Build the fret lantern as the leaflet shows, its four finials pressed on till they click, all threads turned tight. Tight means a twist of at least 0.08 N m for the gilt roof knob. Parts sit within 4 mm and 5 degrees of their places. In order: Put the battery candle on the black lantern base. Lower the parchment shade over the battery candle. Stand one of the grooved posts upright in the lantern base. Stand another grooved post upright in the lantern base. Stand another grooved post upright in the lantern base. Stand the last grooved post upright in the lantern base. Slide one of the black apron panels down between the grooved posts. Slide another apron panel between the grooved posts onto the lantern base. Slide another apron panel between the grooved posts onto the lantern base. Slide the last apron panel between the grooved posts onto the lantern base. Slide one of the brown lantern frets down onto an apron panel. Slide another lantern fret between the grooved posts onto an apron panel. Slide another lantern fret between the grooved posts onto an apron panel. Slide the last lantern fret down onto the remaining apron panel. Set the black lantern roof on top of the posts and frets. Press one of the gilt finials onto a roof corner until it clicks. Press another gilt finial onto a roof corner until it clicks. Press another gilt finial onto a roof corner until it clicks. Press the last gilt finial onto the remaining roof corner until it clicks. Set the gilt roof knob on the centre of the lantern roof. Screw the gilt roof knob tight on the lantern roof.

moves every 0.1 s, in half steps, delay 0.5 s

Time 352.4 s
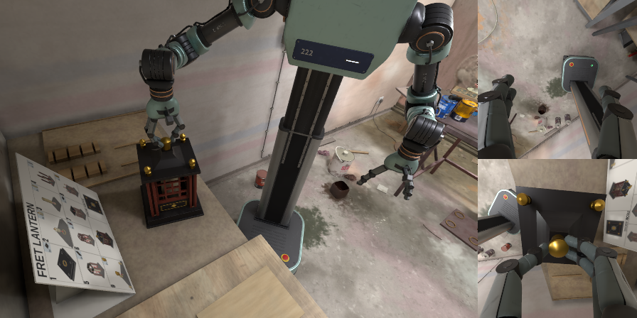C542 R461634407500600501408500461022t500480645i512519647m488519646e461595483 L640656398500600500403500525126t500575645i512426647m488426647e680615464

R501498502501600502500
R501498502498578501500
R501498502498546501500t500513495i500489496m500491497
R501498502500518500500t500512496i500490497m500493498
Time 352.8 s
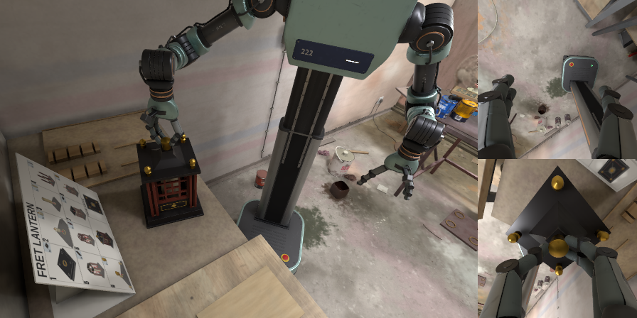C542 R461634406501600500411500546022t500480645i512519647m488519646e461596483 L640656398500600500403500525126t500575645i512426647m488426647e680615464

hold
hold
Rt500508497i500493498m500495498
Rt500502500i500498500m500499500
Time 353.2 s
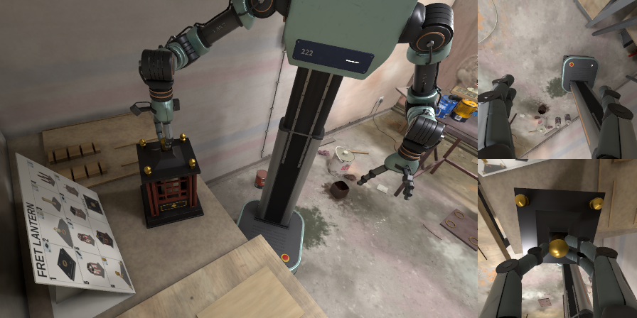C542 R460634406500600500458500591022t500480645i512519647m488519646e461596483 L640656398500600500403500525126t500575645i512426647m488426647e680615464

Rt500499500i500501500m500501500
Rt500498500i500502500m500502500
Rt500497500i500503500m500503500
Rt500495500i500505500m500505500
Rm500505500
Rm500503500
hold
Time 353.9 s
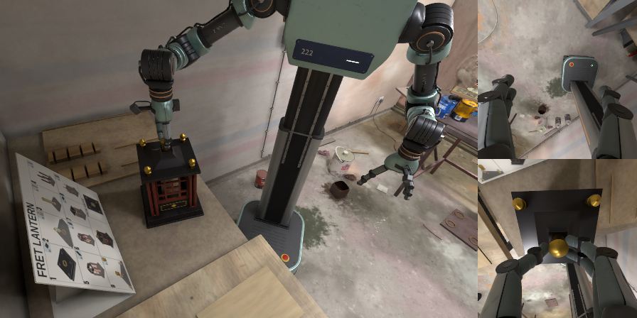C542 R460634406500600500461500592025t500478646i512521647m488521646e462596483 L640656398500600500403500525126t500575645i512426647m488426647e680615464

hold
R502496503500494500500i500500499
R502496503500472500500
R503498501500444500500
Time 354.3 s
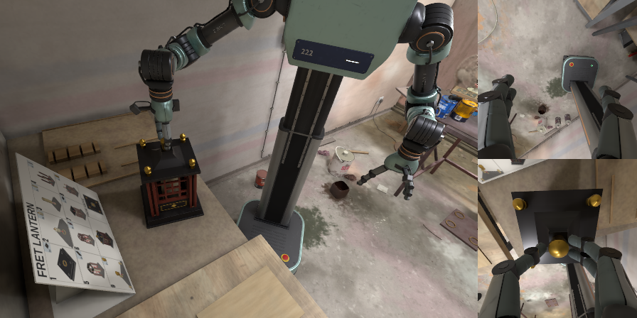C542 R460634406500600500461500592034t500474646i512525647m488525646e462596483 L640656398500600500403500525126t500575645i512426647m488426647e680615464

R503498501500412500500
R504498502500392500500
R503498505500382500500
R503498505500384500500
R500496504500382500500
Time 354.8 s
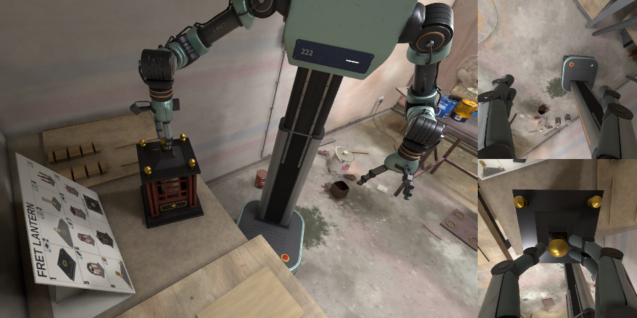C542 R460634406500600500454500589035t500473646i512526647m488526646e461595483 L640656398500600500403500525126t500575645i512426647m488426647e680615464

R500498504499384498500
R502498503499380498500
R501498502500380500500
R501498502500382500500
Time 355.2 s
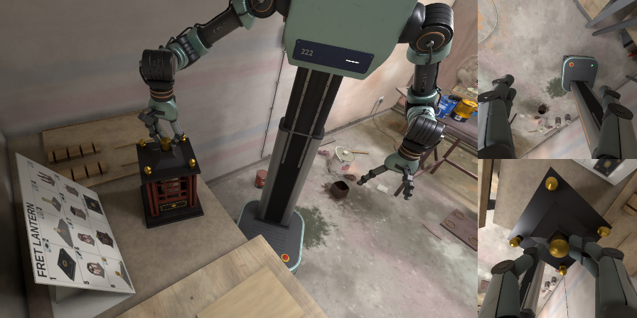C542 R461634406500600501407500536036t500473646i512526646m488526646e462596483 L640656398500600500403500525126t500575645i512426647m488426647e680615464

R500498504500384500500
R500498504500382500500
R500498504500380500500
R499498503500382500500
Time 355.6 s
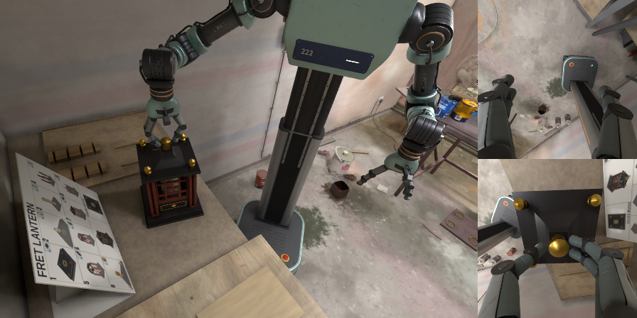C542 R461634407500600500413500451036t500473646i512526646m488526646e461595484 L640656398500600500403500525126t500575645i512426647m488426647e680615464

R501498502500384500500
R500498500500384500500
R500498500500382500500
R500498500500380500500
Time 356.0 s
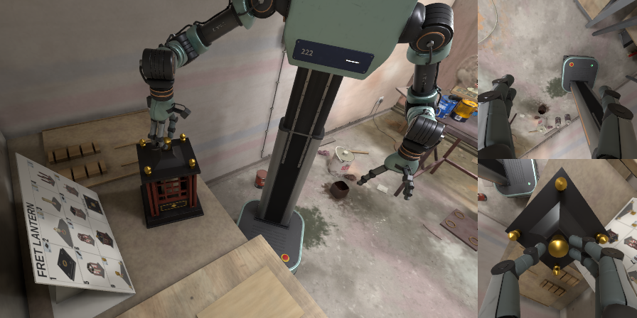C542 R460634407500600500480500402036t500473646i512526646m488526646e461594484 L640656398500600500403500525126t500575645i512426647m488426647e680615464

R501498502500382500500
R501498502500382500500
R503498501500382500500
R503498501500382500500
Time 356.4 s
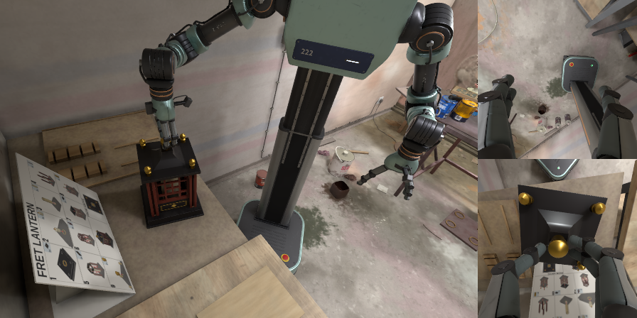C542 R460634407500600500562500421036t500473646i512526646m488526646e461594484 L640656398500600500403500525126t500575645i512426647m488426647e680615464

R503498501500382500500
R503498501500382500500
R503498501500388500500
R503496501500412500500
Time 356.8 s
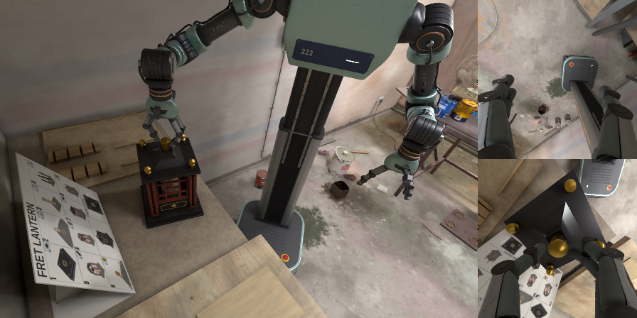C542 R460634406500600500600500497036t500473646i512526646m488526646e461594484 L640656398500600500403500525126t500575645i512426647m488426647e680615464

R503496501500438500500t500506499i500496500m500495500
R501498502498468501500
Rt500505500i500496500
Rt500504500i500496500m500495500
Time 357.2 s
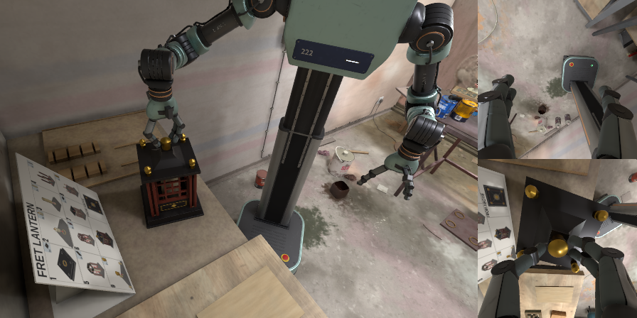C542 R460634406500600500566500575036t500473646i512526646m488526646e461595483 L640656398500600500403500525126t500575645i512426647m488426647e680615464

Rt500504500i500496500m500495500
Rt500499500i500496500m500501500
Rt500504499i500498500m500497499
Rt500510496i500494498m500492497
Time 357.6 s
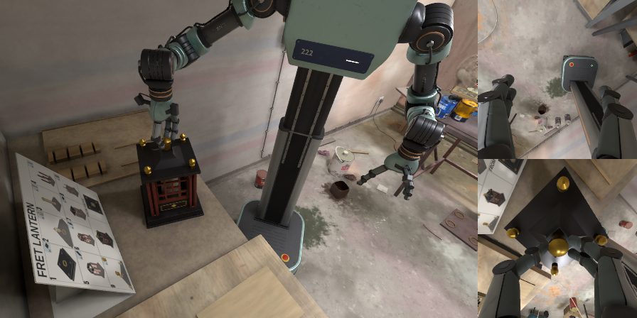C542 R460634406500600500525500597029t500477645i512523646m488523646e461595483 L640656398500600500403500525126t500575645i512426647m488426647e680615464

Rt500515495i500491497m500489497
Rt500512496i500492497m500491497
R502498503500506500500
R502498503500528500500t500512496i500492497m500491497
R502498503500556500500
R501498502500586500500i500491497m500490497
R501498502500606500500t500513495
R502498503500614500500
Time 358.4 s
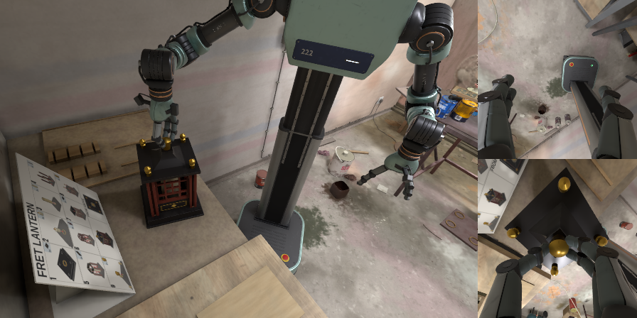C542 R460634406500600500525500597022t500480645i512520646m488520646e461595483 L640656398500600500403500525126t500575645i512426647m488426647e680615464

R500498504500618500500t500515494i500489496m500488496
R500498504500618500500
R502498503500618500500
R502498503500618500500t500515494
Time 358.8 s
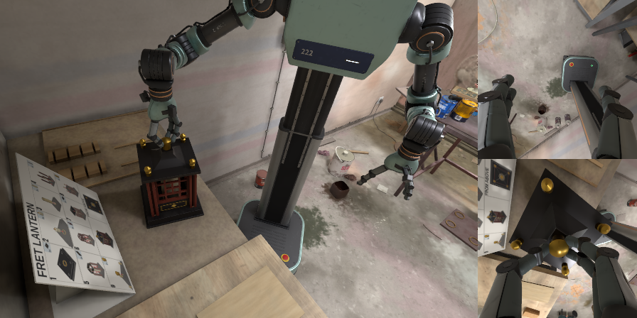C542 R460634406500600500560500580022t500481645i512520646m488520646e461595483 L640656398500600500403500525126t500575645i512426647m488426647e680615464

R502498503500620500500
R504498502500618500500
R504498502500618500500
R504498502500618500500
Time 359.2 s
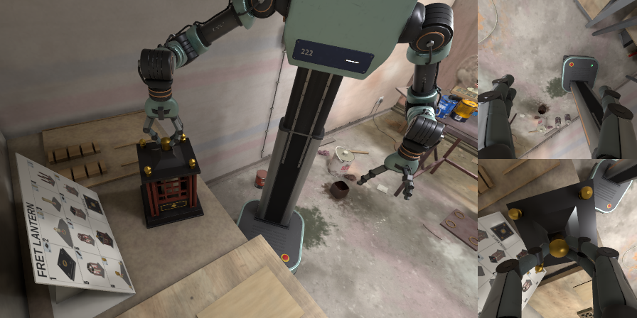C542 R460634406500600500600500507022t500481645i512520646m488520646e461594484 L640656398500600500403500525126t500575645i512426647m488426647e680615464

R504498502500616500500
R504498502500616500500
R504498502500620500500
R504498502500620500500
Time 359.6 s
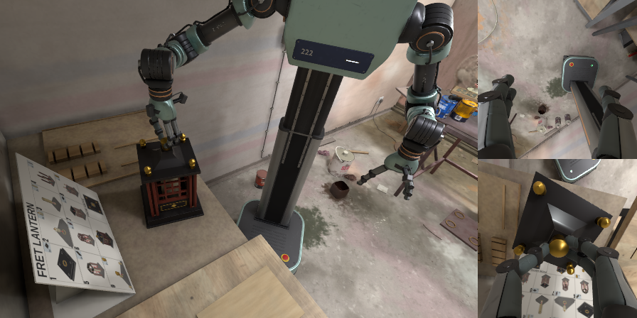C542 R460634407500600500570500428022t500481645i512520646m488520646e461594484 L640656398500600500403500525126t500575645i512426647m488426647e680615464

R504498502501620502500
R503498501501620502500
R503498501498618501500
R503498501498618501500
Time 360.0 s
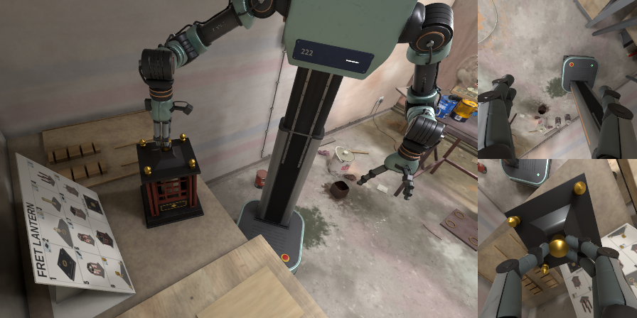C542 R460634407500600500491500400022t500481645i512520646m488520646e461594484 L640656398500600500403500525126t500575645i512426647m488426647e680615464

R501498502500618500500
R500498500500620500500
R501498502500500500500
Ri500493498m500484495
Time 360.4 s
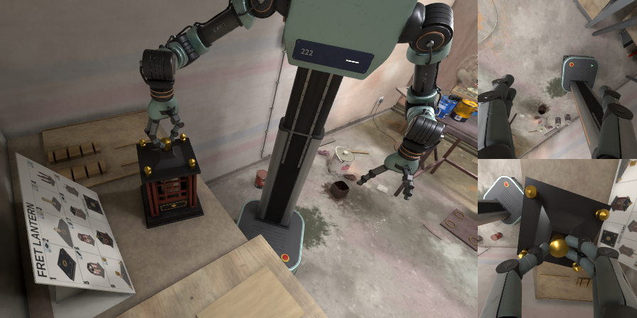C542 R461634407500600501418500443022t500481645i512520646m488520646e461595483 L640656398500600500403500525126t500575645i512426647m488426647e680615464

hold
hold
hold
R502500503500502500500
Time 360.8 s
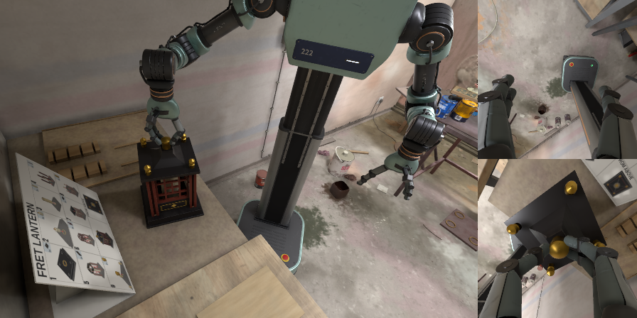C542 R461634406500600500404500526021t500481645i512517645m488522647e461596483 L640656398500600500403500525126t500575645i512426647m488426647e680615464

R502500503500514500500
R501498502500526500500
R501498502500520500500
Ri500496499
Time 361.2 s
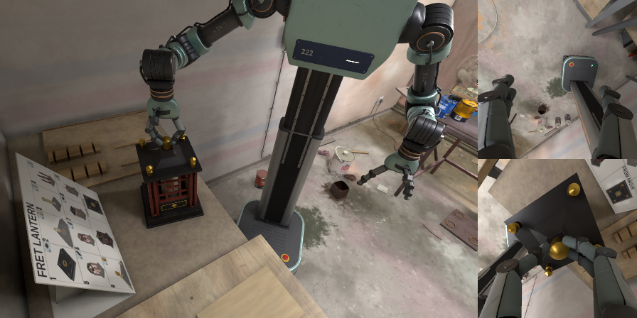C542 R461634406500600500400500504020t500481645i512516645m488522647e461595483 L640656398500600500403500525126t500575645i512426647m488426647e680615464

hold
hold
R502500503500508500500
R502500503500512500500
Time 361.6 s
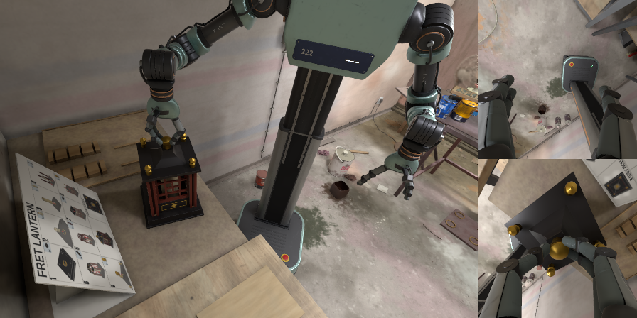C542 R461634406500600501401500516020t500481645i512515645m488522647e462596483 L640656398500600500403500525126t500575645i512426647m488426647e680615464

hold
R501500502500504500500
Ri500497499m500482494
hold
hold
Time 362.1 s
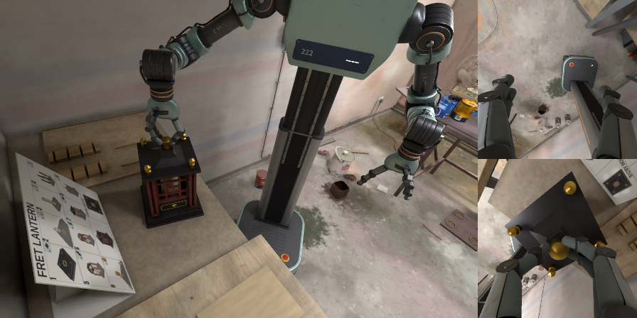C542 R461634406500600501402500519020t500481645i512515645m488522647e462596483 L640656398500600500403500525126t500575645i512426647m488426647e680615464

R501500502499498498500
R501500497499494498500
R500500496500494500500
R500498496500494500500
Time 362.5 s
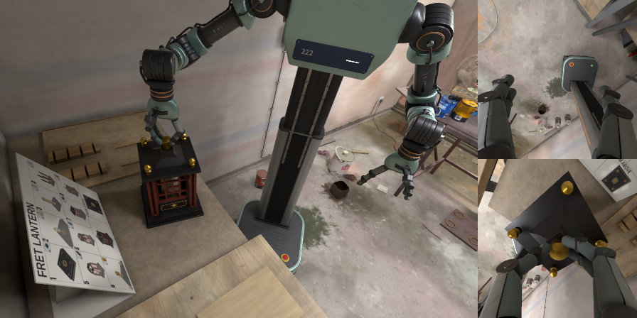C542 R461634406500600501403499523020t500482645i512515645m488522647e462596483 L640656398500600500403500525126t500575645i512426647m488426647e680615464

hold
hold
R501498502498500501500t500510497i500502501m500486496
Rm500486495
hold
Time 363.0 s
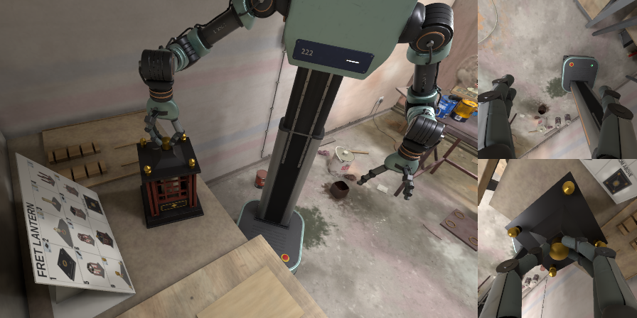C542 R460634405500600501402500519020t500482645i512515645m488522647e462597482 L640656398500600500403500525126t500575645i512426647m488426647e680615464

hold
hold
Ri500499499
R499500503
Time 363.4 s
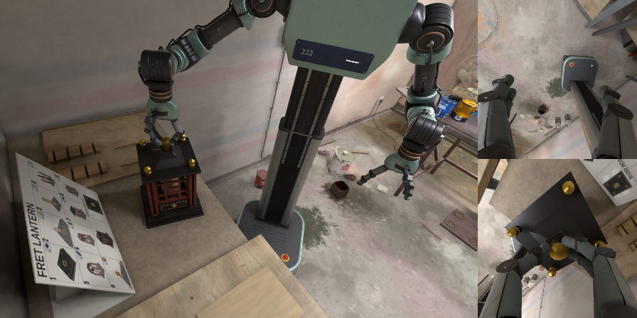C542 R460634405500600500402500518020t500481645i512515645m488522647e463597481 L640656398500600500403500525126t500575645i512426647m488426647e680615464

hold
Rt500511496i500498500m500485495
R501500502t500512496m500484495
Ri500497500
Rt500510496m500487496
Rt500503499i500499500m500496499
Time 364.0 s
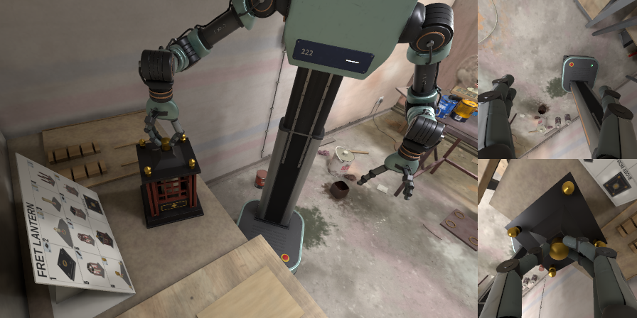C542 R460634405500600500402500518021t500481645i512516645m488522647e462597481 L640656398500600500403500525126t500575645i512426647m488426647e680615464

Rt500499500i500501500m500501500
Rt500498500i500503500m500502500
Rt500497500i500504500m500503500
Rt500496500i500505500m500504500
Rt500490500i500510500m500508500
Ri500510501m500505500
Rt500494500
hold
R501494502i500502500
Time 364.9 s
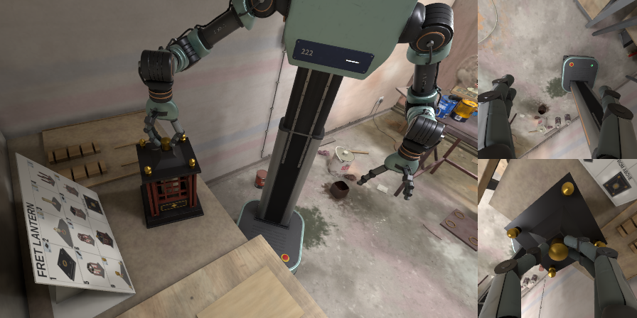C542 R460634405500600500402500518027t500478645i512519646m488524647e463597481 L640656398500600500403500525126t500575645i512426647m488426647e680615464

R501478502
R502458499t500496500i500505500m500504500
R499444487494500497500t500488500i500513500m500512500
R494440473489500493500t500488500i500513500m500512500
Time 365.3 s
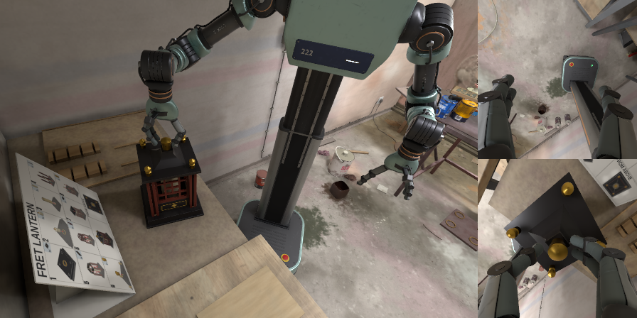C542 R460634405500600500402500518043t500469645i512528647m488530647e462597482 L640656398500600500403500525126t500575645i512426647m488426647e680615464

R490438467485500490500t500491500
R492440466482500489500i500504500
R493450472486500492500
R495464480490500494500
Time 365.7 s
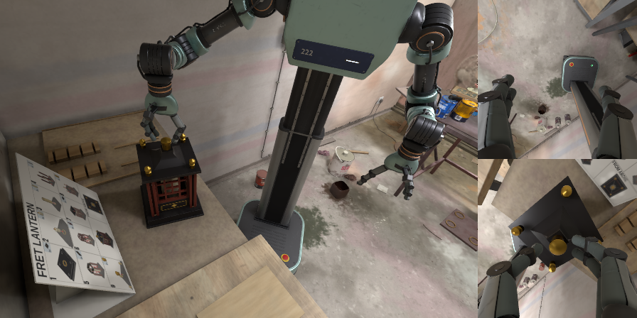C542 R460629404500600500402500518047t500467645i512532647m488532647e461595481 L640656398500600500403500525126t500575645i512426647m488426647e680615464

R499482491
hold
hold
R501498502
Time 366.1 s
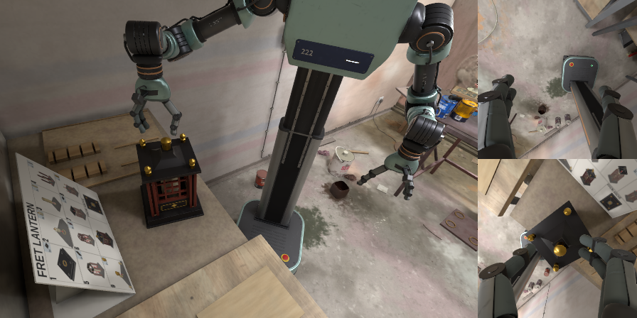C542 R458616397507599489402509517069t500457645i512543647m488542647e456588478 L640656398500600500403500525126t500575645i512426647m488426647e680615464

hold
hold
hold
hold
hold
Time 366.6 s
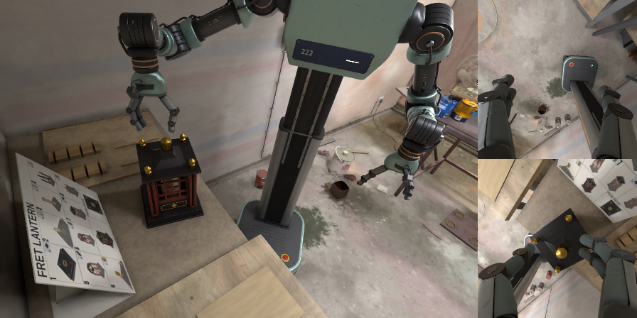C542 R458613395509599486402511517069t500456645i512543647m488542647e455586476 L640656398500600500403500525126t500575645i512426647m488426647e680615464

hold
hold
hold
hold
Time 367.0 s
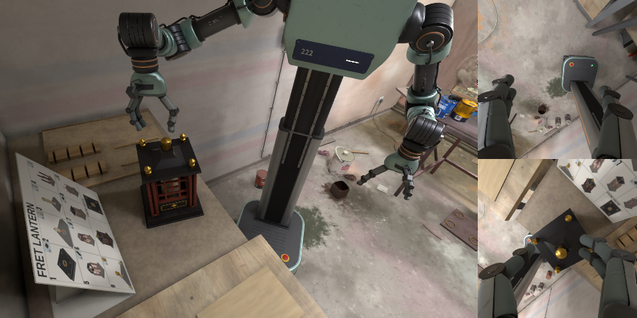C542 R458613395509599486402511517069t500456645i512543647m488542647e455586476 L640656398500600500403500525126t500575645i512426647m488426647e680615464

hold
hold
hold
hold
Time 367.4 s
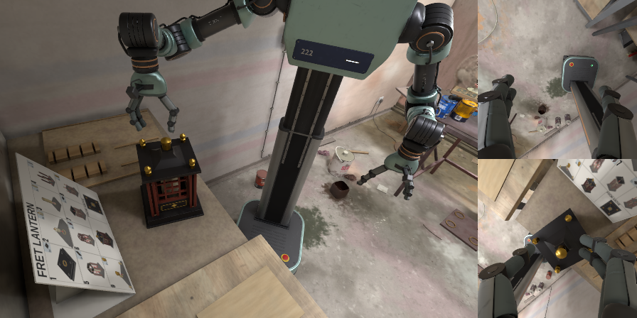C542 R458613395509599486402511517069t500456645i512543647m488542647e455586476 L640656398500600500403500525126t500575645i512426647m488426647e680615464

done
